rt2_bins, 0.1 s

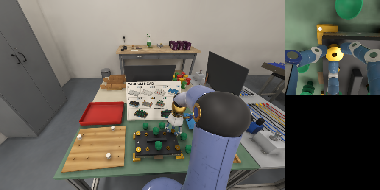R 452 -69 71, 1 0 -100, -88 47 -1, 22, tips 0 -18 146, 20 11 147, -13 10 146. Base. Head -3 36. Camera 28 147 664, 81 -4 -58, -5 -100 0

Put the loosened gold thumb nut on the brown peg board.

0 128 128 132 128 128 128 241 128 128 128 128 129 128 128 128 128 128 128 128 128 128
